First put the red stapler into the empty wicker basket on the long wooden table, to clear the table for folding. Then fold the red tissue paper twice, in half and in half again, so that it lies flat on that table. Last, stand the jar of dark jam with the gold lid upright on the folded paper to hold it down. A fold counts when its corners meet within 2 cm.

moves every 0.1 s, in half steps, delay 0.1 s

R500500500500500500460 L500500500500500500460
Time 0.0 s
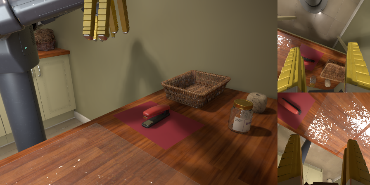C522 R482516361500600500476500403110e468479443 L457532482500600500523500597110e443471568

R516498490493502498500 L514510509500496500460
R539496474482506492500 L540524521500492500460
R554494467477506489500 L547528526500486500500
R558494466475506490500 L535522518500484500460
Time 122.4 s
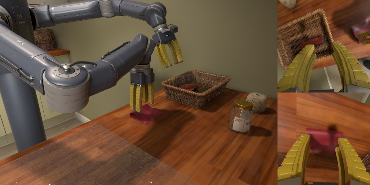C522 R500594431501600499556500583071e454546359 L536559468534590471418513444046e455495546

R493520506
R493514504500502502500
R493512504
R493510506500504500500
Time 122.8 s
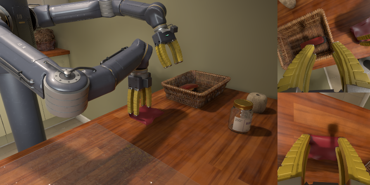C522 R498598433500600500556501583071e453549360 L536559468534590471418513444046e455495546

R491508506
R491506506500502500500
R493504504500502500500
hold
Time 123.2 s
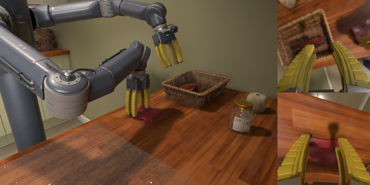C522 R496600434500600500558500581071e453550360 L536559468534590471418513444046e455495546

hold
hold
R500504500
R500506500
R498506500
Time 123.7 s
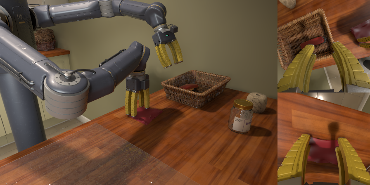C522 R496601434500600500558500581071e453551360 L536559468534590471418513444046e455495546

R498506500
hold
R500500500
R503480497
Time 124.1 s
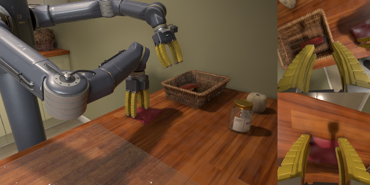C522 R495601434500600500558500581071e453551360 L536559468534590471418513444046e455495546

R509460494
R518450488
R521454487
R516472490
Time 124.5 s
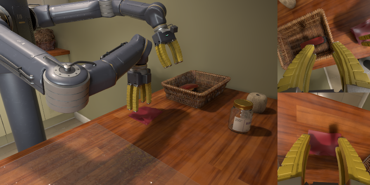C522 R498593432500600500558500581071e454546359 L536559468534590471418513444046e455495546

hold
hold
hold
R518502490497498495496
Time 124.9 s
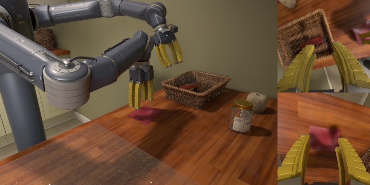C522 R500590431500600500558500581071e455543358 L536559468534590471418513444046e455495546

R538504477493496489500
R552504469490496482500
R558508466487494479500e495520505
R554520469487494480500
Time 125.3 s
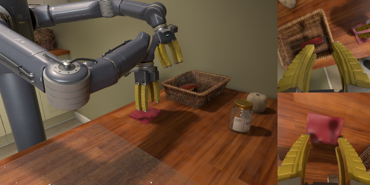C522 R508591426509599494556500583069e455544359 L536559468534590471418513444046e455495546

R543534473490496486496
R524538482
R510532491
R503522497
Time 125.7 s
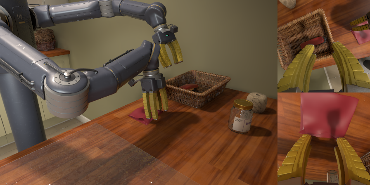C522 R516598421517598489554500584066e453550360 L536559468534590471418513444046e455495546

R500514500
R500506500
R500504500500500500503
R498504499500502500500
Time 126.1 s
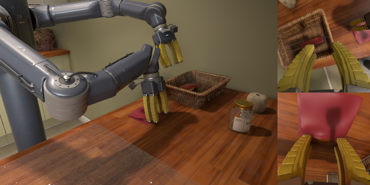C522 R516600421517598489554500584066e453552360 L536559468534590471418513444046e455495546

R497504497500504500507
R497504495
R495504495498502500507
R495504495
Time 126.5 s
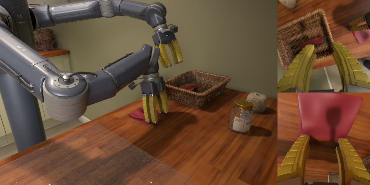C522 R516600420517598489555500583076e452552360 L536559468534590471418513444046e455495546

R497504495500504500500
R497504497
hold
hold
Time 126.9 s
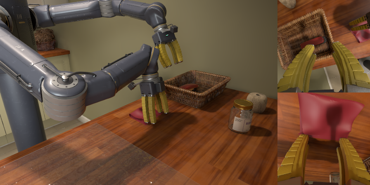C522 R515600420517598488557500582078e452551359 L536559468534590471418513444046e455495546

R498482499
R498462499
R500448500
R500444502
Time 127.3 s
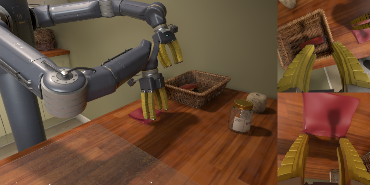C522 R515595420517598488557500582078e453549358 L536559468534590471418513444046e455495546

R502444500
R500450500
R500470500500500500500
hold
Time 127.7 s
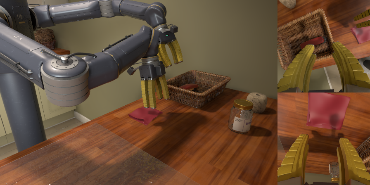C522 R515583420517598488557500582078e455541357 L536559468534590471418513444046e455495546

hold
hold
R500500500
R511494495500498498500
R532486488497496497500e504502509
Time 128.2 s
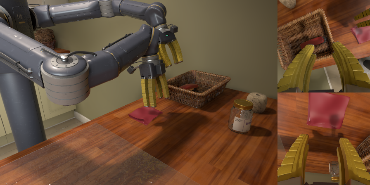C522 R515583420517598488557500582078e456540357 L536559468534590471418513444046e455495546

R553476481496494493500e508502515
R570470475495492489500e510500516
R582468472492490485508
R586472471492486483500
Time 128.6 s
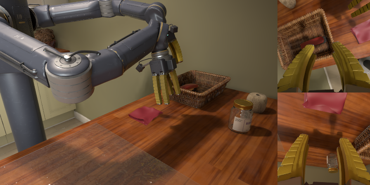C522 R528578415524596486552499585078e457540360 L536559468534590471418513444046e455495546

R590474472491484481514
R590478474491486480500
R593482476491486480520
R593488478490486482500
